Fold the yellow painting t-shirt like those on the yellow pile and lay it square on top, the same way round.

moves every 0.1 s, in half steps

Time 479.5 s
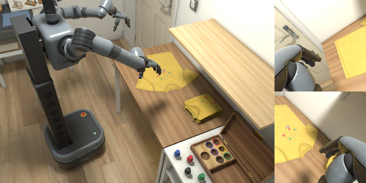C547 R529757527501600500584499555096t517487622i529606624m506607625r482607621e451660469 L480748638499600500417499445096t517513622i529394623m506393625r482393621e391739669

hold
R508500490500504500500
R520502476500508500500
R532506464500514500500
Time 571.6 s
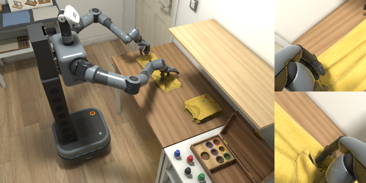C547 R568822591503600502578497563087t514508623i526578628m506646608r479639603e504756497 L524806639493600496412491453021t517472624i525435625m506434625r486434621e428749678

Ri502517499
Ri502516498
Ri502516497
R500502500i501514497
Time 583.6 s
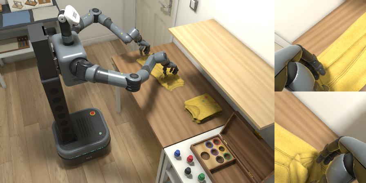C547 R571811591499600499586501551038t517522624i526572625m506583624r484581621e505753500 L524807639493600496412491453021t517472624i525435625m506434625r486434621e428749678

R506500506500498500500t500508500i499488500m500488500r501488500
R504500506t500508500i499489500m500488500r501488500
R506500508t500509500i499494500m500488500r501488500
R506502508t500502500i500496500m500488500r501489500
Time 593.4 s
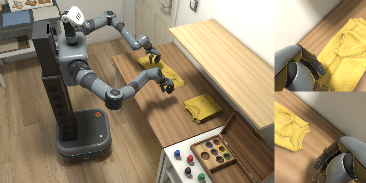C547 R561804534500600500594500534008t517534623i525559625m506559624r486560621e481744458 L545807610492600497404491474021t517472624i525435625m506434625r486434621e456749670

L500500498 B514499423
L500500498 B515499420
B515499420
B515499422
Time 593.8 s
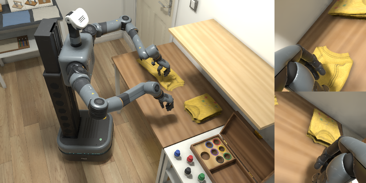C547 R557804497500600500599500512008t517534623i525559625m506559624r486560621e462744442 L559807575491600499400491496021t517472624i525435625m506434625r486434621e486749654

B514499427
B512499434
B511499443
B509499453
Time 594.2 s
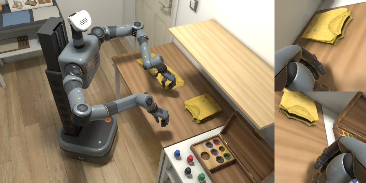C547 R548804469500600500600500493008t517534623i525559625m506559624r486560621e443744432 L564806545491600501402491515021t517472624i525435625m506434625r486434621e509749636

L500500502 B507499464
R500500504 L500500504 B505500477
B503500491
R502498504500498500500 L500498506 B503500506
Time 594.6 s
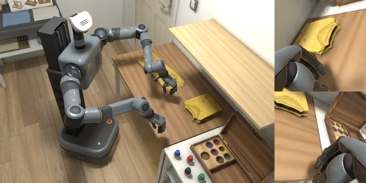C547 R544804460500600500599500487008t517534623i525559625m506559624r486560621e436744429 L565807535492600502403491521021t517472624i525435625m506434625r486434621e516749627

B506500522
R502500504 B512500539
R504502504 L504504502 B517500552
L504504504 B520501561
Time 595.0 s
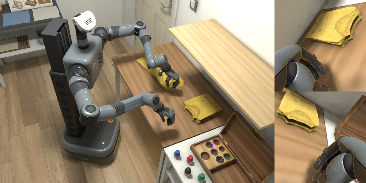C547 R561804477500600500600500500008t517534623i525559625m506559624r486560621e454744432 L572807554491600501401491509021t517472624i525435625m506434625r486434621e513749637

R504500502 B521501566
B522501566
B521501562
L500500500 B518501555
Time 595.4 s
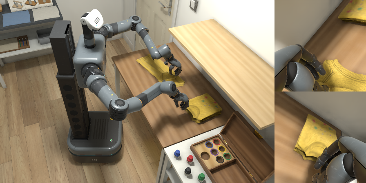C547 R584804508500600500598500520008t517534623i525559625m506559624r486560621e488744442 L579807585491600499401491489021t517472624i525435625m506434625r486434621e504749655

R498500498 B514500543
L498498498 B509500527
R496498496 B504500512
R496498494 L498496494
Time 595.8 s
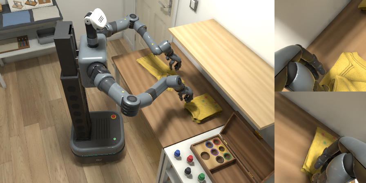C547 R590804519500600500596500527008t517534623i525559625m506559624r486560621e503744448 L580807596491600498402491482021t517472624i525435625m506434625r486434621e499749662

hold
hold
hold
R492498514500496500500t500498500i500502499m500503500r500502500 L492498514500504500500t500503500i500497500m500498500r500498500
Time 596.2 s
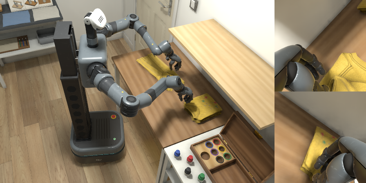C547 R590804519500600500596500527008t517534623i525559625m506559624r486560621e502744448 L580806596492600498402491482021t517472624i525435625m506434625r486434621e500749661

R482496526500490500500t500492500i501508499m500508500r499507500 L482496528500510498500t500507500i501493500m500493500r499493500
R474494534500488500500t500487500i501513500m500513500r499512500 L476496538498512498500t500507500
R472494538498486500500m500511500 L474496544498514498500
R472494542498484500500r499507500 L472496550498518498500i500498500
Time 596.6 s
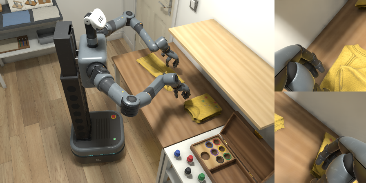C547 R585803525500600499594500535030t517524623i526570625m506570624r485570621e503744448 L575806603493600498401493491034t517478624i526428625m506428625r485428621e492748669

R472494544500484500500t500497500 L470496552498518496500
R466494548500482502500 L468498554498520496500
R464492552500480502500 L466498556498522496500
R464494556500480500500 L466498560498522496500
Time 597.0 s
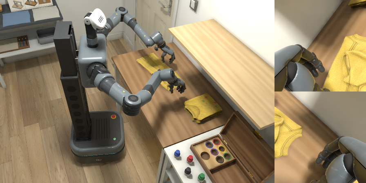C547 R577801538499600499587501550035t517521623i526572625m506573624r485573621e505745450 L568805617497600498400497509035t517479624i526427625m506428625r485427621e478744678

R464494556500478500500 L464498560498522496500
R462494558500476500500e518494518 L464498560498524496500
R460494560498476500500e520494518 L464500558498526496500
R458496562498476502500 L464504558498526496500
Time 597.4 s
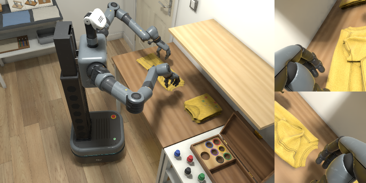C547 R568800551500600497577502564035t517521623i526572625m506573624r485573621e509744454 L560805630500600497404501528035t517479624i526427625m506427625r485427621e462738684

R458498562500476502500 L466504556498526496500
R460496566500474500500 L468504554498524496500
R460498566500474500500 L468506552498524496500
R460498566500472502500 L470510550500526496500
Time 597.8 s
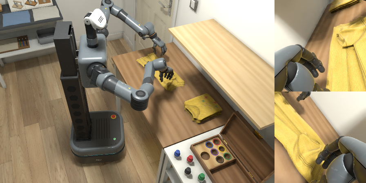C547 R559800565500600497562503578035t517521623i526572625m506573624r485573621e515746460 L552806641503600495411504546035t517479624i526427625m506427625r485427621e451733685

R458500566498472502500 L472510546500526496500
R460500566498472500500 L472512542498524496500
R460502566500472500500e528502544 L474512538498524496500
R462502566500472500500e528498548 L476512534500524498500
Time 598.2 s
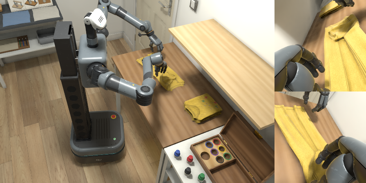C547 R550800580500600495544504590035t517521623i526572625m506573624r485573621e521747470 L547809650505600493422508562035t517479624i526427625m506427625r485427621e446730684

R464502566500472500500 L478512530500522498500
R464502566500470502500 L480514526500520498500
R464504564500470502500 L482512524500520496500
R464504562500472500500 L486512520500518498500
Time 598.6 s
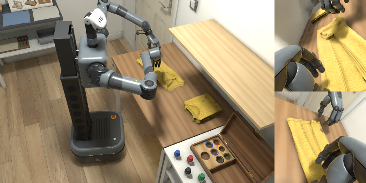C547 R542801594501600494523505597035t517521623i526572625m506573624r485573621e526748482 L542811656507599492433511573035t517479624i526427625m506427625r485427621e445730684

R466506560500472500500 L486512516498516498500
R470508560500472500500 L488510512498514498500
R470508558500472500500 L492506510500510498500
R470508556500472500500 L496504506500506500500
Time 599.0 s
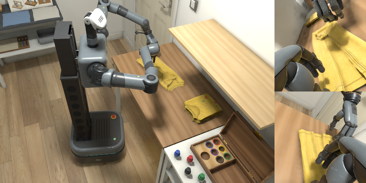C547 R535803607502600494501506600035t517521623i526572625m506573624r485573621e529750495 L540813658508599490440513579035t517479624i526427625m506427625r485427621e445731684

R472508554500474500500
R476508552500474502500e504498562
R476510552500474502500e500500560 Le500500500
R478510550500476500500
